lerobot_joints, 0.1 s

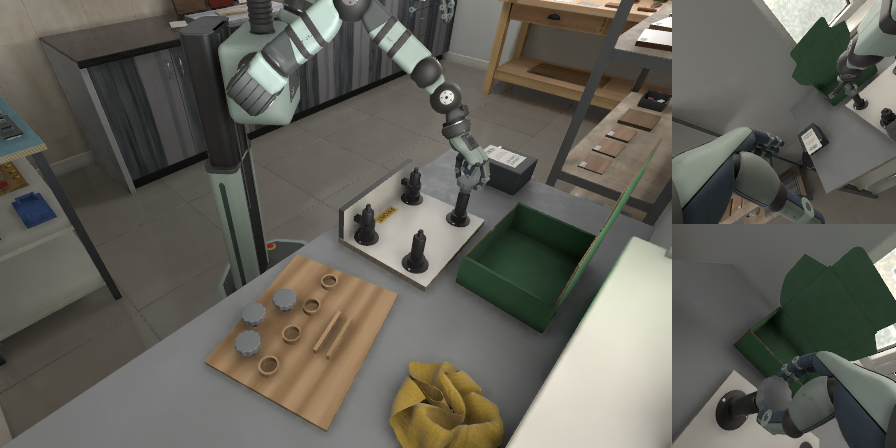R joints 134 -12 -15 93 6 -17 44, 599 -292 142, 0 1 -100, 72 -70 -1, 41, tips 14 13 104, 20 67 105, 5 67 105, -9 36 47. L joints 159 15 57 86 53 -39 -33, 491 45 422, 0 1 -100, -91 41 1, 81, tips 13 10 103, 18 -89 104, 3 -89 105, -11 -90 102. Torso joints 723. Base. Camera 357 -1107 669, -7 76 -65, 100 9 0
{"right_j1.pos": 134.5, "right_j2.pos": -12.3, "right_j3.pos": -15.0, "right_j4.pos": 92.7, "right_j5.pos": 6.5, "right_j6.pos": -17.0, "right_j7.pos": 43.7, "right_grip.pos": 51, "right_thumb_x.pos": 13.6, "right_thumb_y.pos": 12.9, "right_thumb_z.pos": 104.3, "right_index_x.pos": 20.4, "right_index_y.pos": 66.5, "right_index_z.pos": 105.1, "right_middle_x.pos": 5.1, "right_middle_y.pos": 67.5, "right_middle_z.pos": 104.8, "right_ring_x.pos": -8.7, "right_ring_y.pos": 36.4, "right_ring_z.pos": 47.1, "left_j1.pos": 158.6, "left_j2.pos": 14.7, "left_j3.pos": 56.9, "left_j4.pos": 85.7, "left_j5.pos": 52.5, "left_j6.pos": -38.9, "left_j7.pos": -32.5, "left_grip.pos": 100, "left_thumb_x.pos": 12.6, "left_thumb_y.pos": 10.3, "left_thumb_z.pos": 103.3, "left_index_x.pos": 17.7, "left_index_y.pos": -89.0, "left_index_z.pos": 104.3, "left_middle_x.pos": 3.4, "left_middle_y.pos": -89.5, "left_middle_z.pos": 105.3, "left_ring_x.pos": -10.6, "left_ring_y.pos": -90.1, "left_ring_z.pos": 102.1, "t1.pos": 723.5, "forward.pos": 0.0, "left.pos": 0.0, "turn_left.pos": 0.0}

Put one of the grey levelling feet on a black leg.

{"right_j1.pos": 127.6, "right_j2.pos": -14.1, "right_j3.pos": -10.8, "right_j4.pos": 79.6, "right_j5.pos": 24.0, "right_j6.pos": -39.0, "right_j7.pos": 62.8, "right_grip.pos": 33, "right_thumb_x.pos": 15.3, "right_thumb_y.pos": 29.8, "right_thumb_z.pos": 101.2, "right_index_x.pos": 19.1, "right_index_y.pos": 56.2, "right_index_z.pos": 104.0, "right_middle_x.pos": 5.0, "right_middle_y.pos": 57.1, "right_middle_z.pos": 103.0, "right_ring_x.pos": -8.7, "right_ring_y.pos": 36.5, "right_ring_z.pos": 47.2, "left_j1.pos": 158.6, "left_j2.pos": 14.8, "left_j3.pos": 56.9, "left_j4.pos": 85.8, "left_j5.pos": 52.5, "left_j6.pos": -38.8, "left_j7.pos": -32.4, "left_grip.pos": 100, "left_thumb_x.pos": 12.6, "left_thumb_y.pos": 10.3, "left_thumb_z.pos": 103.3, "left_index_x.pos": 17.7, "left_index_y.pos": -89.0, "left_index_z.pos": 104.3, "left_middle_x.pos": 3.4, "left_middle_y.pos": -89.5, "left_middle_z.pos": 105.3, "left_ring_x.pos": -10.6, "left_ring_y.pos": -90.1, "left_ring_z.pos": 102.1, "t1.pos": 724.3, "forward.pos": -0.1, "left.pos": 0.0, "turn_left.pos": 0.0}
